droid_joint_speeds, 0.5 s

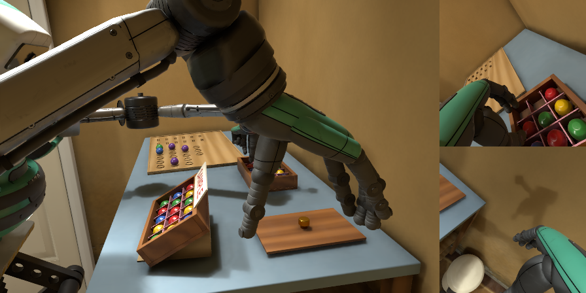R joints 114 82 -75 108 -97 81 -154, 520 -377 216, 0 0 -100, 100 0 0, 96, tips 15 -12 123, 21 106 124, 4 106 125, -13 107 122, -28 104 102. L joints 99 19 -84 54 38 -112 108, 677 273 73, 3 22 -98, -10 -97 -22, 36, tips 15 -21 125, 24 -73 125, 6 -72 125, -10 -41 61, -21 -40 56. Torso joints 171. Base. Camera 379 -637 377, 21 94 -28, 97 -23 -5

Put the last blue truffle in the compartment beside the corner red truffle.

[0.00, 0.00, 0.00, -0.01, 0.00, 0.00, 0.00, 0.00, 0.000, 0.000, 0.000, 0.000, 0.000, 0.000, 0.000, 0.000, 0.000, 0.000, 0.000, 0.000, 0.000, 0.000, 0.000, 0.00, 1.04, -0.01, 1.31, 0.05, 0.10, -0.15, 0.60, 0.000, 0.000, 0.000, 0.000, 0.000, 0.000, 0.000, 0.000, 0.000, 0.000, 0.000, 0.005, -0.001, 0.001, 0.005, -0.001, 0.000, 0.000, 0.000]
